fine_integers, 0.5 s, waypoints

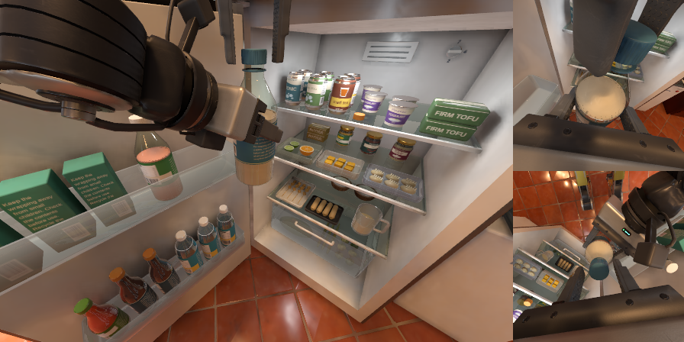R 396 -49 194, 0 -1 -100, -11 99 -1, 52. L 397 -50 89, 60 -60 -53, -71 -71 0, 69. Camera 127 -12 203, 80 -12 -59, -14 -99 0
39560,-4907,19365,1652,-31335,113,5218,39748,-4972,8883,22766,-9469,12631,6922

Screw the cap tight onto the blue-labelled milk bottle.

39610,-4906,19373,1560,-31350,108,1818,39711,-4921,9009,22795,-9353,12699,5600
